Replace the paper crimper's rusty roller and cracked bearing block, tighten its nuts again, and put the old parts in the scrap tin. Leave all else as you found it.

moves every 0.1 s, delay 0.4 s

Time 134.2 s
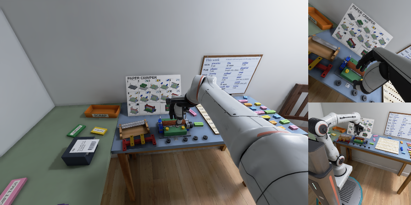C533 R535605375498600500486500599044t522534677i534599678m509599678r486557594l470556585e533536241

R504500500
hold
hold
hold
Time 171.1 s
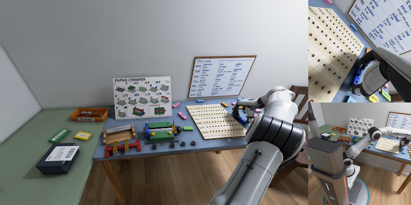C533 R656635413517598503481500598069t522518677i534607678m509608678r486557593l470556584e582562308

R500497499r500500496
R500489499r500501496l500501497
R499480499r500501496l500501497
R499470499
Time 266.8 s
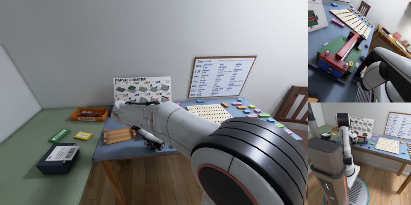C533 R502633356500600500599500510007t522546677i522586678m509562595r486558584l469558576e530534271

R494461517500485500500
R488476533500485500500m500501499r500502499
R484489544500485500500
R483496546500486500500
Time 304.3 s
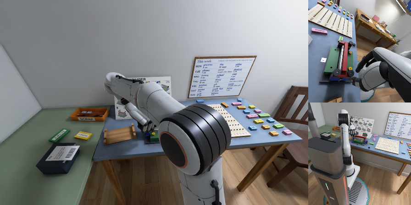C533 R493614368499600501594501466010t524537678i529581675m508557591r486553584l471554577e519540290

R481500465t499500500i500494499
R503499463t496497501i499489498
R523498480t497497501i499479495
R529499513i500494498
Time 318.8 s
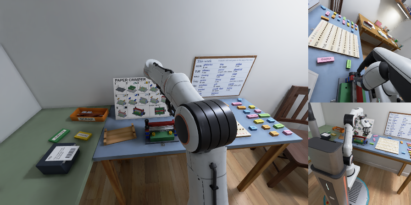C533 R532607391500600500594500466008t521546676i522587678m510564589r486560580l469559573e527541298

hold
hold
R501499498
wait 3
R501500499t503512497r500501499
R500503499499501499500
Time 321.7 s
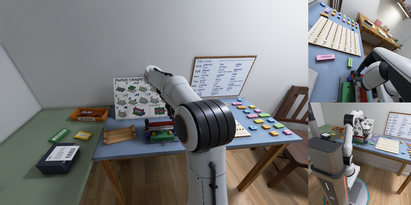C533 R532614390501600499594499465008t522546677i522586678m510564589r486561580l469559572e526542298

hold
Rt506494500m499498500
Rt504495500i499503500m499498501r500498500l501499501
Rt503499500i502502500
Rt501501501i501502500m499498501r500498501
Ri502500500l501499501
Rr500499501
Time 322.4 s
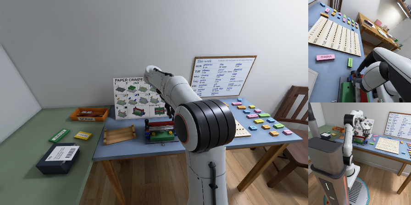C533 R532614390501600499594499465015t528539677i522590678m508561588r485558581l469558574e526542298

Ri502500500m500499501r500498501l502499501
hold
Rm500499501l502499501
Ri501500500m500499501r500499500
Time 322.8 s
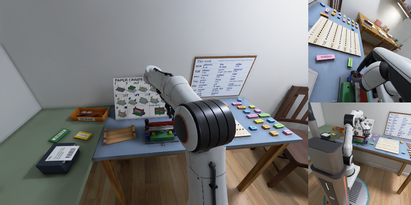C533 R532614390501600499594499465013t529540678i525591678m507559590r486555583l470556575e526542298

R501499496i504500500r500499500l502498502
R503499481i504500500r500499500
R507499472
R513499498501499501500t499502499
R515500531t498506498
R498500535t503513496
R479500518t511522494
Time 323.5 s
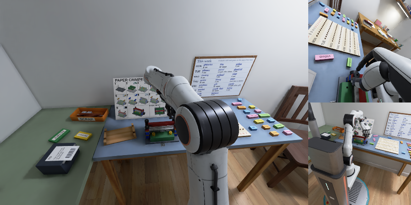C533 R533614385501600499594499465016t530537678i529591678m507557591r486554584l471554577e528539292

R472500487t505508498
R481499462t501496502
R503499462t497490503i499495499
R523499481i499487497
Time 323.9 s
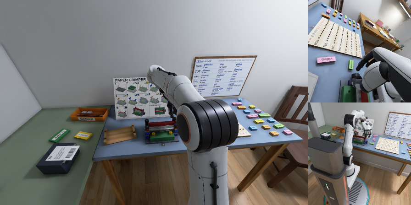C533 R533614394500600499594500466009t527544675i529591678m507557591r486554584l471554577e526543302

R529500514t498495501i500496499
R521501535t495501500i500501500
R499501535t500506500
R479501517500501499500t507516499i500503501
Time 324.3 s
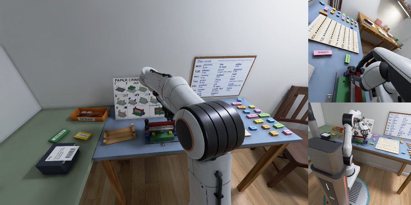C533 R530614383500600501594500466013t531540677i530591678m507557591r486554584l471554577e528538291

R472500486t505507499
R481499463t503500500
R503499462t500495500i499494499
R523499481i499486496
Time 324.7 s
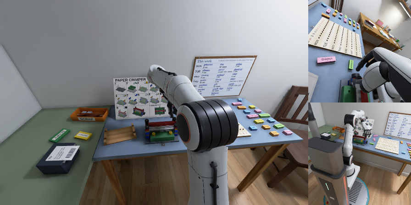C533 R531614394500600499594500465010t527542677i530591678m507557591r486554584l471554577e526543302

R530500513t499497500i500496499
R521501535t495503499i500502500
R499501536t500508498
R479501519t507518497i500503501
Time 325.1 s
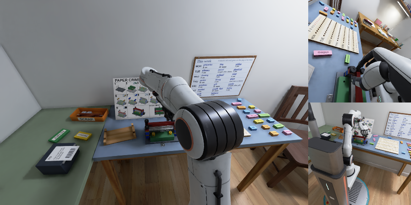C533 R530614383501600501594500466014t531539677i530591678m507557591r486554584l471554577e528538291

R473499485t504506499
R482498462t502498501
R503499462t500494502i499495499
R523499481i498487497
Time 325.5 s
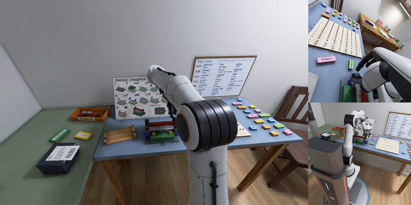C533 R533614394500600499594500465011t526541676i530591677m507557591r486554584l471554577e525544302

R529500513t499498500i499496499
R521501535t495503499i500501500
R499501535t501508497i501504501
R479500518t509517496i501503501
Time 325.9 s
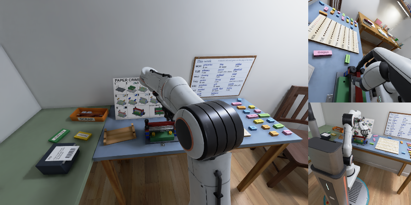C533 R530614383501600501594500466014t531539678i530591678m507557591r486554584l471554577e528539291

R472499486t505506498
R481499462t502498501
R503499461t498494502
R523499480i497486496
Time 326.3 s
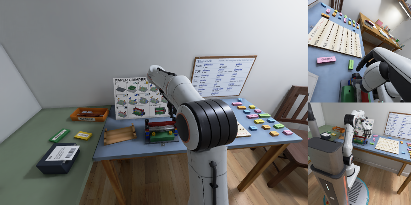C533 R533614394500600499594500465011t526542676i530590678m507557591r486554584l471554577e525544302

R530500513t498498501i499496499
R522501535t495504500i500501500
R499501535t501509499i501504501
R479501518t510518497i501503501
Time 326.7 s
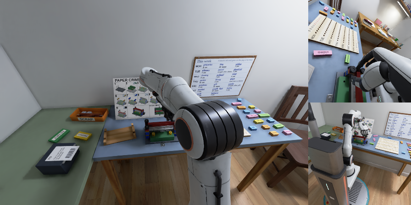C533 R530614383501600501594500466014t531539677i530591678m507557591r486554584l471554577e528538291

R472500486t506507499
R481498462t502498500
R503499462t498494501i498494499
R523499480t498494501i498486496
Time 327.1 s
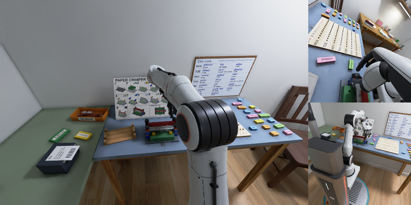C533 R531615394500600499594500465008t527544677i530591678m507557591r486554584l471554577e525544302

R530500513i500496498
R521501535t495503499i501501500
R499500534t501508498i500505502
R481500518t508517496i500503501
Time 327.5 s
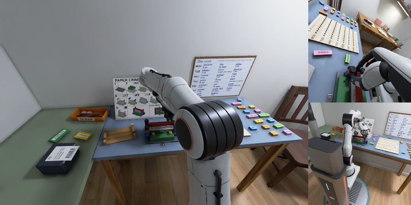C533 R530614383501600501594500466014t531539677i529591678m507557591r486554584l471554577e528539291

R484499494t505507498
R500499477t502499501
R506498481t499494502i500501500
hold
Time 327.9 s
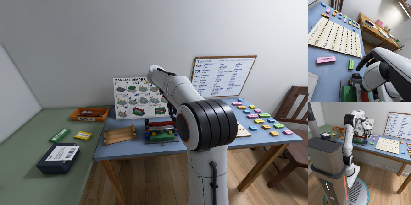C533 R533614394500600499594500465011t526541677i530591678m507557591r486554584l471554577e525544302

Rt498495501
R501500499t499498500
hold
R501499497t500501500
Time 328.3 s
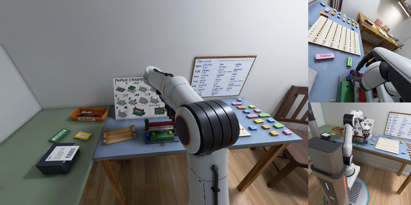C533 R531614389500600500594500466011t530542677i530591678m507557591r486554584l471554577e527541296

R504499485
R508499478
R514498502
R515499532t500505499
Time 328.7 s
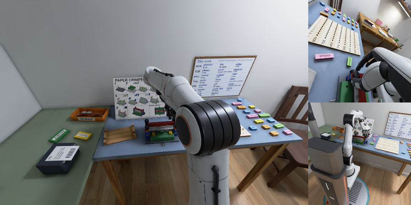C533 R532615388500600500594500465014t529540677i530592678m507557591r486554584l471554577e527541296

R499500536t504511497
R479501519t511521495
R471500487t504507498
R481499462t500497501
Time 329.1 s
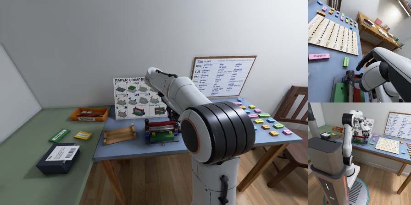C533 R535614387500600500594500466021t522533678i530592678m507557591r486554584l471554577e528541297

R503499462t497492502i499494499
R523499481t497493502i498486498
R529500513t498496501i500496499
R520501535t493502500i500501500
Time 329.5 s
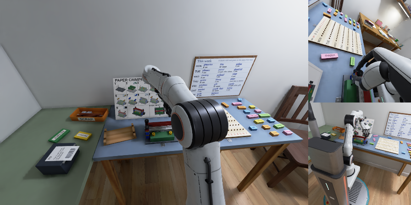C533 R528614389501600500594499466008t532549675i531599679m507557591r486554584l471554577e526541295

R499501535t499508499i501505501
R480501519t507518498
R472499487t505508499
R480498462t503499500
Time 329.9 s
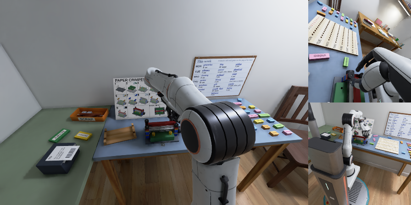C533 R535614387500600500594500466018t522533678i529587677m507557591r486554584l471554577e528541297

R502499461t500494501i498495499
R523499481i498487497
R530500513t499497500i499496499
R521500535t495504498i500501500
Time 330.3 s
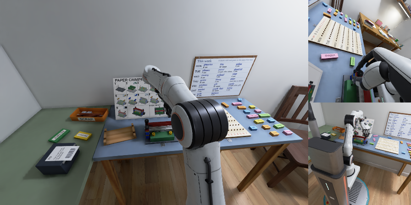C533 R528615389501600500594499466010t529547676i532599680m507557591r486554584l471554577e526541295

R499500535t501509497i501504501
R479501517t508519495
R472500486t504507499
R481499462t502498501i500501500
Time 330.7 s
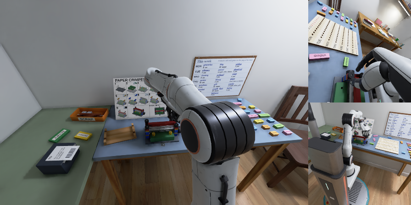C533 R535614387500600500594500466019t522532678i529587677m507557591r486554584l471554577e528541297

R503499462t499493503i498495499
R524499482t499494502i498487497
R529500513t498497501i499496499
R521500534t495503499i500501500
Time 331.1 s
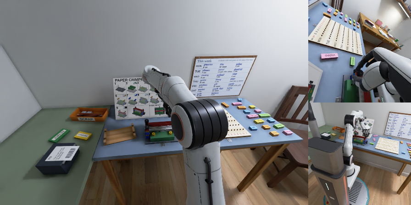C533 R528615389501600500594499466009t530547675i531599680m507557591r486554584l471554577e526541295

R499500535t501508498i501504501
R479500517t508518496
R472500486t505507499
R481499462t502499501i500501500
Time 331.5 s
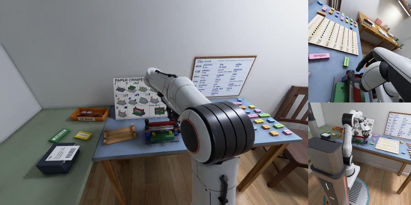C533 R535615388500600500594500466018t522533678i529588677m507557591r486554584l471554577e528541297

R503499461t499494502i498495499
R523499480t499495501i498487497
R529500513t498497500i499496499
R521500535t494504499i500501500
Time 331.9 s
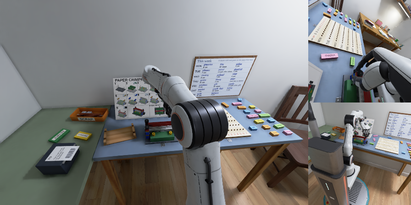C533 R528615390501600500594499466010t530547676i531599679m507557591r486554584l471554577e526541295

R499500535t501509498i501504501
R479501517t508518496
R472500486t505506499
R481499462t502498501
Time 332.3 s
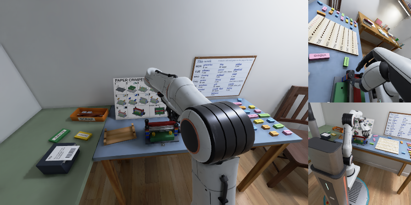C533 R535614390500600500594500466019t523533678i529588677m507557591r486554584l471554577e528541297

R503498461t499493502
R523499481i498487497
R529500512t499497500
R522500534t496503499i500499500
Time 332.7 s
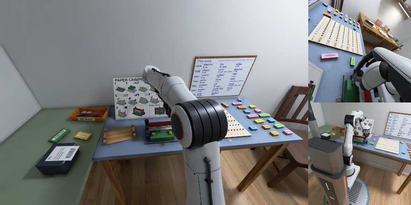C533 R528615390501600500594499466010t530547675i531599679m507557591r486554584l471554577e526541295

R499500535t501508498i500504501
R481501519t508518497i501505501
R484500494t504507499
R499499477t502499501
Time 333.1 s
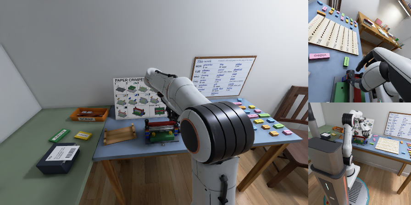C533 R535615388500600500594500466018t522533678i529586676m507557591r486554584l471554577e528541297

R505497480t499494501
Rt499495501
R501500499t499495501
Rt499498501
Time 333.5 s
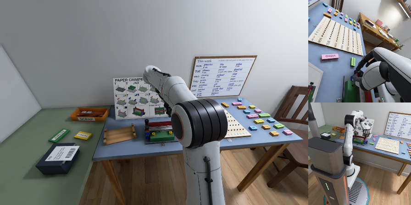C533 R531615391501600500594499465006t530547676i530591678m507557591r486554584l471554577e526542298

R502499497
R505499486t500501500
R508499479
R514498502
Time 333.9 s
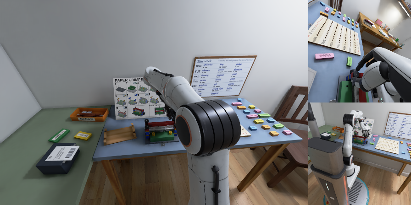C533 R531615388500600500594500465013t529540677i530591678m507557591r486554584l471554577e527541296

R515499532t500505498
R498500535t506512496
R479501520t513522494
R472500487t505507498
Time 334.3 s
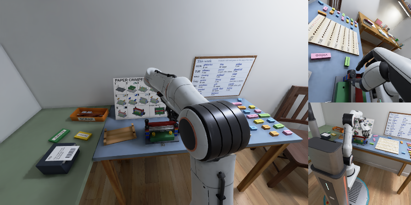C533 R534615384500600501594500466017t529536678i530591678m507557591r486554584l471554577e528539293

R480499462t499496502
R503498461t496491503
R523499481i497487498
R528500514t497497501i498493499
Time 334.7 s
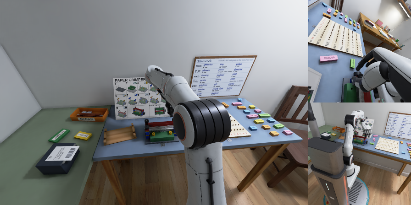C533 R530615394500600499594499465004t533549674i530591678m507557591r486554584l471554577e525543300

R521500536t493503500i500499500
R499500535t501508500i501504501
R482500521t515517498
R484500495t509508499
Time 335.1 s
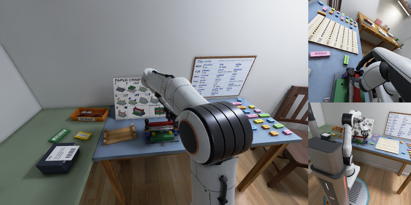C533 R533615384500600501594500466014t531537677i529588677m507557591r486554584l471554577e528539293

R499499477t503499500i500501500
R505498480t498494501
hold
Rt496494500
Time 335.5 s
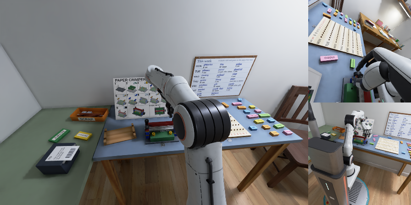C533 R531615394500600499594499466007t529546677i530590678m507557591r486554584l471554577e525543301

Rt498497500
R501498499t493497499i495503500m501504515r500502507l499502507
R501495499t494493499i494510500
R500491499t495488499i495515500m501504511l500501505
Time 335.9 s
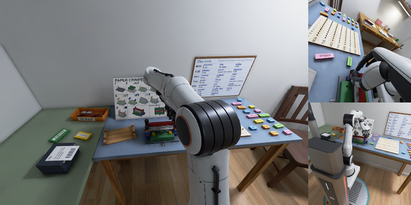C533 R531615388500600500594500466012t529541677i530591678m507557591r486554584l471554577e527541296

R500485499t498484500i496517500r500501502l500500502
R500479499500499500500t499483500i497517500r500501502
R501474499500495500500t500484500i498515500
R502470498500491500500r500501502
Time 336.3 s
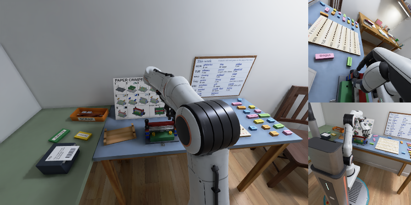C533 R531614388500600500594500466024t522534676i524598678m508561605r486555590l470555583e527541296

R510470491500488500500
R520473484500486500500l501500500
R530479477500484500500
R534486474500484500500
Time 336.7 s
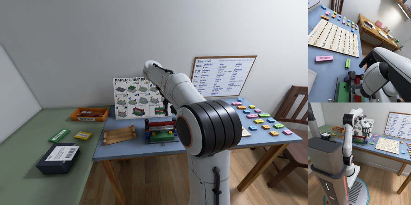C533 R532602388500600500596500473057t521512676i521621678m509562606r486556593l469555584e527540293

R535490473501484500500
R535490473501485500500
R534490473500485499500
R533491474500485499500
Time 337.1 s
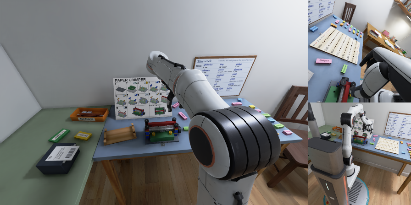C533 R541594381500600500600500493060t521511676i521622678m509562606r486557594l470555584e533535276

R531491476500487499500
R528492479500489499500
R522494483500490499500
R516495487500493499500
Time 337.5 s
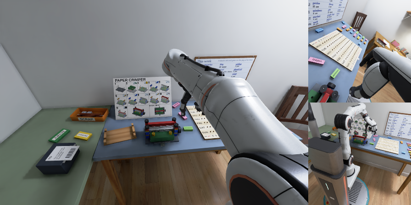C533 R556590370500600500599500517060t521511676i521622678m509562606r486557594l470555584e537534254

R509497493500497499500
R503499498
R501500500500500499500
hold
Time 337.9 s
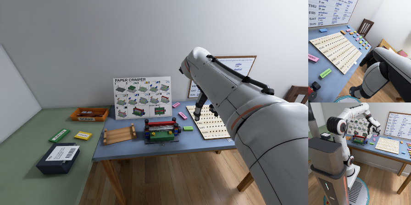C533 R567587361500600500594500534060t521511676i521622678m509562606r486557594l470555584e536536243

hold
hold
hold
hold
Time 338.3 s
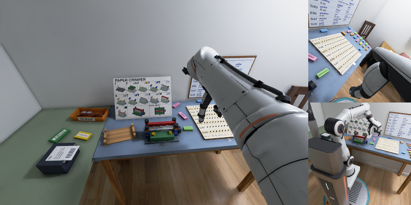C533 R569586360501600500593500536060t521511676i521622678m509562606r486557594l470555584e536536242

hold
hold
hold
hold
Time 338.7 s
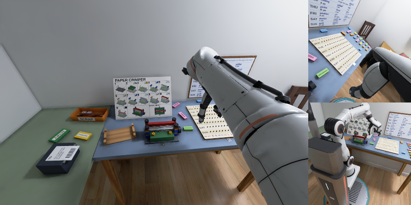C533 R569586360501600500594499535060t521511676i521622678m509562606r486557594l470555584e536536242

hold
hold
hold
hold
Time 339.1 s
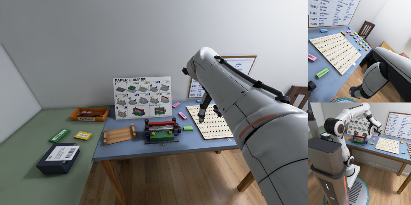C533 R569586360501600500594499535060t521511676i521622678m509562606r486557594l470555584e536536242

done
